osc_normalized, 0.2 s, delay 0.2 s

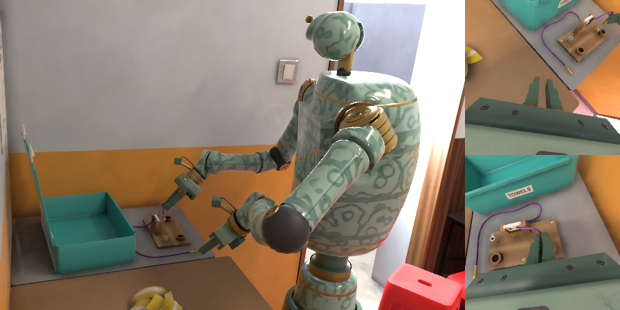R 515 -217 69, 66 24 -71, 34 -94 0, 4. L 385 79 80, 58 -34 -74, -50 -86 0, 14. Base. Camera 440 1208 695, -9 -95 -29, -99 6 9

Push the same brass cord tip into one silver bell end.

[-0.005, 0.017, -0.036, 0.018, -0.055, 0.000, 1.00, 0.000, 0.000, 0.000, 0.000, 0.000, 0.000, 0.75, 0.000, 0.000, 0.000]
